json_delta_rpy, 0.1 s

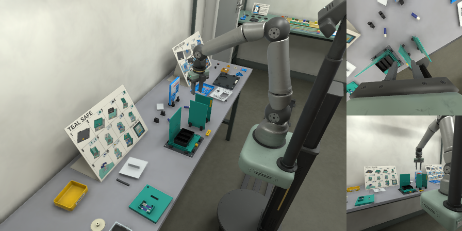R 462 -26 242, 0 0 -100, -50 -87 0, 36. Camera 50 1105 989, 35 -71 -61, -89 -46 3

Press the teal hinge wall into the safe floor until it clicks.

{"arm": {"position": {"x": -3.2, "y": -10.5, "z": -0.3}, "rotation": {"roll": 0.1, "pitch": -0.1, "yaw": 4.0}}}
